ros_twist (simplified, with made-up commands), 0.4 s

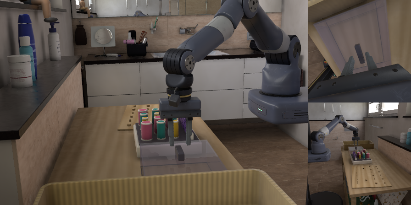R 535 407 908, 0 0 -100, 100 -2 0, 36. Base. Camera 700 1390 1256, -9 -97 -23, -99 10 -3

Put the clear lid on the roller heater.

twist: {linear: {x: 0.001, y: -0.001, z: -0.008}, angular: {x: 0.00, y: 0.00, z: 0.00}}
gripper: {position: 0.036}
cmd_vel: {linear: {x: 0.000, y: 0.000}, angular: {z: 0.000}}
